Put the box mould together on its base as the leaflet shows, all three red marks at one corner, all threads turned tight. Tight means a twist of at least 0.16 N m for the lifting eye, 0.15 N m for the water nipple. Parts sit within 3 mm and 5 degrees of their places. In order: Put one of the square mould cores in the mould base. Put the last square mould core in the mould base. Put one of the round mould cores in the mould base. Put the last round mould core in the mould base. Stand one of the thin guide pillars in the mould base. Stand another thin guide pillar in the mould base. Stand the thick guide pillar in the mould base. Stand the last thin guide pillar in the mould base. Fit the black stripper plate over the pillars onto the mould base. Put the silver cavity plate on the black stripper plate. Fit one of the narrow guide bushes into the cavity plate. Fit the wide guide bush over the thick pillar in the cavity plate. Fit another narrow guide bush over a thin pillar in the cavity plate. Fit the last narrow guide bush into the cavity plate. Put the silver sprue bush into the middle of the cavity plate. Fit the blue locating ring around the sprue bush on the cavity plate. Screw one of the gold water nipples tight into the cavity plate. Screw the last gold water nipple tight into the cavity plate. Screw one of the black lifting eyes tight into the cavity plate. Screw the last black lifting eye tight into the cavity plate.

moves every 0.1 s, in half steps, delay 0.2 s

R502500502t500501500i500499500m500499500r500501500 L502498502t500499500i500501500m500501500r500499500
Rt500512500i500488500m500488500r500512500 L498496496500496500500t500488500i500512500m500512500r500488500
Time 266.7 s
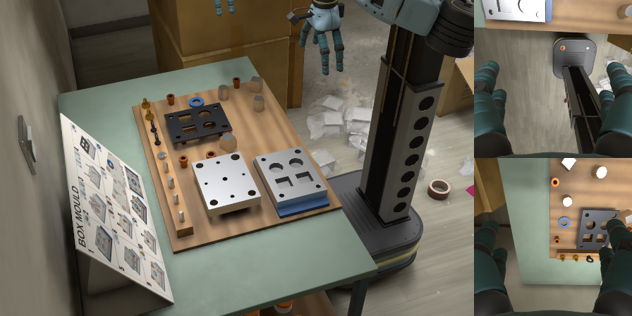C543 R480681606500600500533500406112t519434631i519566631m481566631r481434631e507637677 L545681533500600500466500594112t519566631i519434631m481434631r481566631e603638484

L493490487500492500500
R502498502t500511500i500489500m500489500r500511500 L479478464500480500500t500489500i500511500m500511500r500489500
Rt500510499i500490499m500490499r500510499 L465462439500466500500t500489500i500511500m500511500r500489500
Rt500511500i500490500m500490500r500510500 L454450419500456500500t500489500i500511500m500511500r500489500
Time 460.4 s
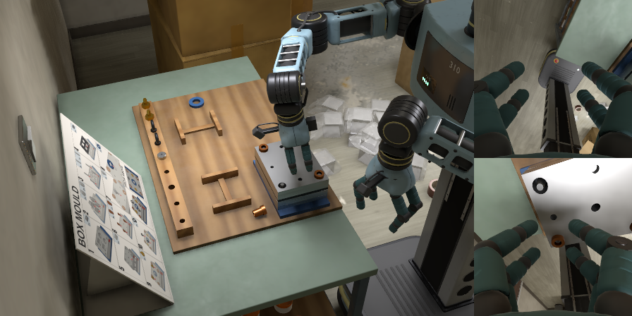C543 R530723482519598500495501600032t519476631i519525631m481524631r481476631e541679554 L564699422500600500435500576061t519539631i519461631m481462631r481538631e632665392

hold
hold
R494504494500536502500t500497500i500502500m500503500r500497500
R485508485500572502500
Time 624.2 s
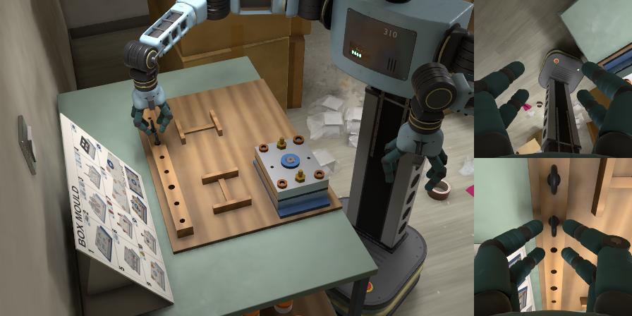C543 R435734532500600500595500531020t519482631i519518631m481518631r481482631e479674595 L583699445500600501406500534061t519539631i519461631m481462631r481538631e656665452

hold
hold
R502514502
R504528504500498500500
R504542504
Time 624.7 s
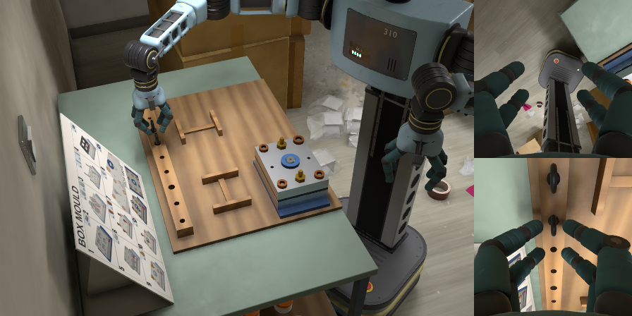C543 R435734532500600500595500531020t519482631i519518631m481518631r481482631e479674595 L583699445500600501406500534061t519539631i519461631m481462631r481538631e656665452

R504546502
R502542502
R502532502
R502518502
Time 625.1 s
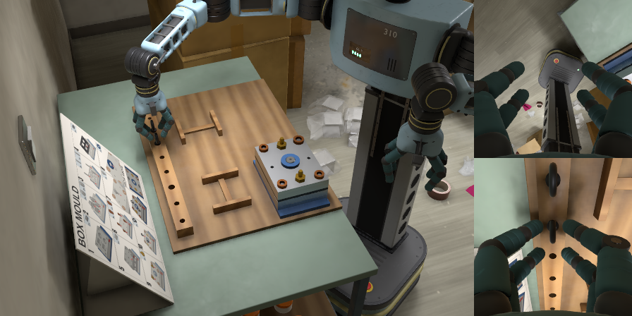C543 R436741532500600500595500532020t519482631i519518631m481518631r481482631e478676595 L583699445500600501406500534061t519539631i519461631m481462631r481538631e656665452

hold
R502502502
Rt500505500i500495500m500495500r500505500
hold
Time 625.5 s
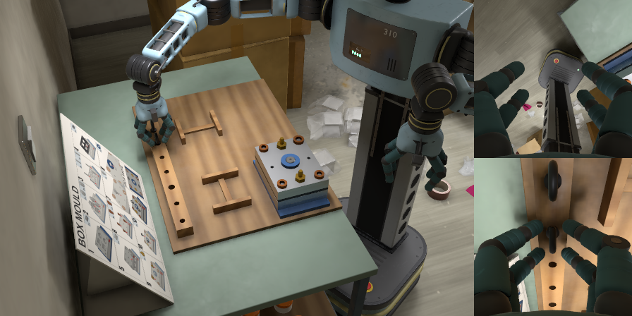C543 R436744532500600500595500532020t519482631i519518631m481518631r481482631e478677595 L583699445500600501406500534061t519539631i519461631m481462631r481538631e656665452

hold
Rt500505500i500495500m500495500r500505500
Rt500505500i500495500m500495500r500505500
Rr500505500
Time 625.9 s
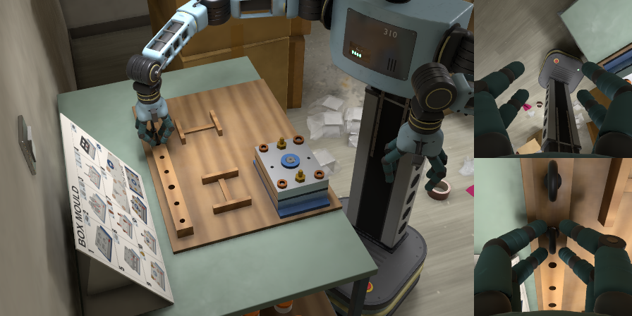C543 R436744532500600500595500532011t519487631i519514631m481513631r481487631e478677595 L583699445500600501406500534061t519539631i519461631m481462631r481538631e656665452

Rt500505500i500495500m500495500r500505500
Rt500503500i500498500m500495500r500505500
Rt500501500i500499500m500499500r500501500
Rt500505497i500492496m500493496r500508496
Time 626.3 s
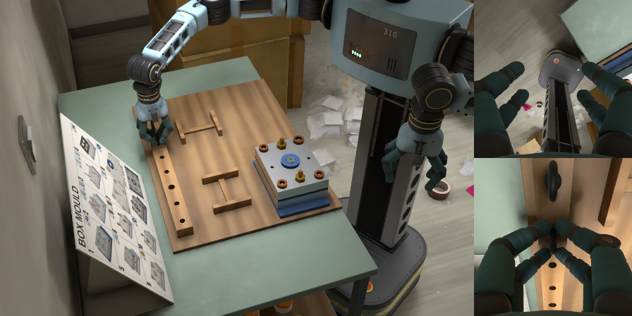C543 R436744532500600500595500532002t519491631i519510631m481509631r481491631e478677595 L583699445500600501406500534061t519539631i519461631m481462631r481538631e656665452

Rt500509495i500484492m500486492r500514492
Ri500485493m500487493r500514493
Rr500512494
Rm500490496
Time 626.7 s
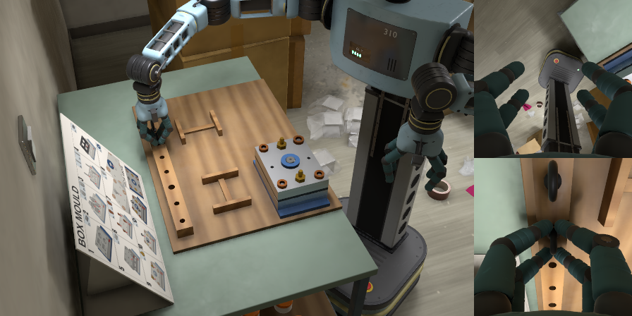C543 R436744532500600500595500532000t519493630i519509631m481507630r481494630e478677595 L583699445500600501406500534061t519539631i519461631m481462631r481538631e656665452

hold
hold
hold
hold
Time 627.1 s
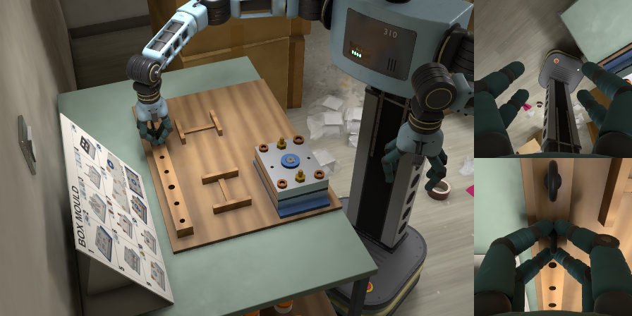C543 R436744532500600500595500532000t519493630i519509631m481506630r481494630e478677595 L583699445500600501406500534061t519539631i519461631m481462631r481538631e656665452

R502484502
R504468502500496500500
R516452497498488500500
R532442494500474500500
R555444486500454500500
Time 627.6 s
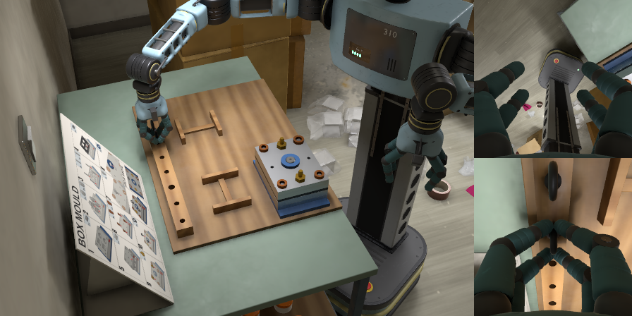C543 R436741532500600500594500533000t519493630i519509631m481506630r481494630e478676596 L582699445500600501406500534061t519539631i519461631m481462631r481538631e656665452

R579452478500432500500i500485493m500489495e501478512
R604462470500410500500t499509496i500483492m500487494r500513494e501482510
R624472464500394500500t499510495i500481490m500486492r500515492e500484504
R635476461500384498500t499511495i500480490m500485492e502486500
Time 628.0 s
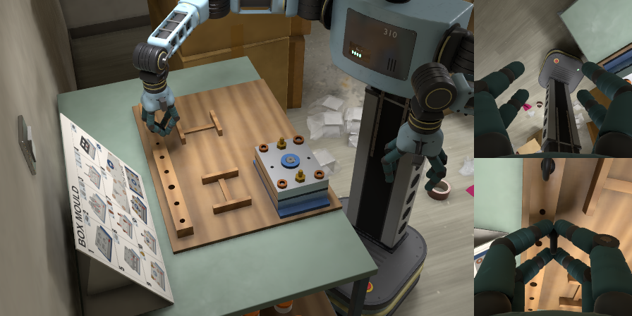C543 R445733529500600500582500557000t519493630i519509631m481506630r481494630e479673599 L583699445500600501406500534061t519539631i519461631m481462631r481538631e656666452

R639478461500380498500
R639480461502378498500i500481490
R639480461502378498500
R639480461502378498500
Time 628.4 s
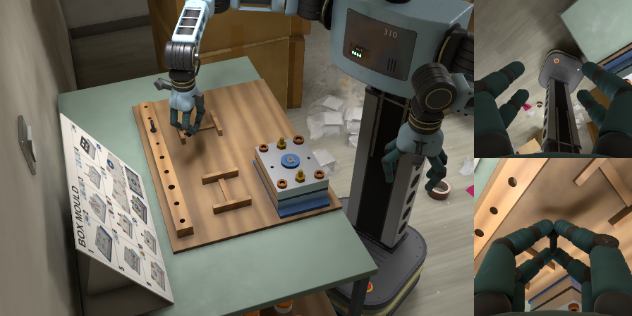C543 R465729523499600500533500594000t519493630i519508631m481505630r481494630e479670598 L583699445500600501406500534061t519539631i519461631m481462631r481538631e656666452

R641480461500378498500
R641480461500378498500
R639480459500380498500e509484431
R639480459500380498500
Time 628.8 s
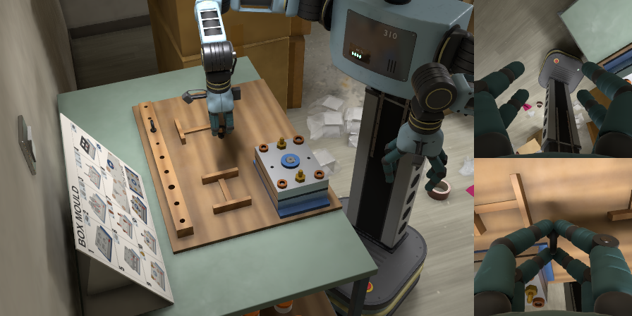C543 R488726516499600500466499594000t519493630i519508631m481505630r481494630e479669591 L583699445500600501406500534061t519539631i519461631m481462631r481538631e656666452

R639480459500378498500
R641480461500378498500
R639482461500380498500
R632488464500386498500
